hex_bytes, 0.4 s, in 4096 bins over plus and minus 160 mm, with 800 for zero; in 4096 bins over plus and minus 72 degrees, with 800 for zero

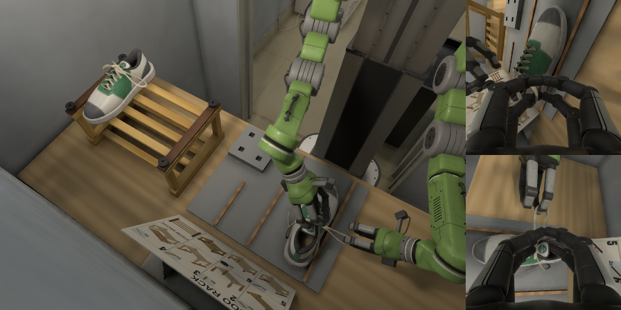R 190 849 285, 45 77 -45, -47 -23 -85, 0, tips 18 -3 144, 18 8 144, -18 21 147, -18 -21 146. L 281 910 254, -61 68 41, 70 70 -12, 0, tips 18 4 131, 18 -5 130, -18 -7 144, -18 4 142. Base. Camera 1024, -4 87 49, 100 4 0

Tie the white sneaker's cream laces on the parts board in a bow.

9168619007DB77EA4FFFF8008008008008008008008008008008008008008027FE864827844FFF800800800800800800800800800800800800800800800
